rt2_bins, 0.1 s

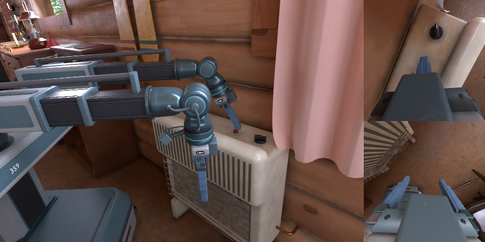R 654 -215 613, 0 0 -100, 0 -100 0, 80. L 792 55 633, 40 -7 -91, -27 -96 -4, 0. Camera 662 -686 1032, -8 90 -44, 99 4 -11

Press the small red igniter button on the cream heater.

0 128 128 128 128 128 128 0 128 129 128 128 128 128 255
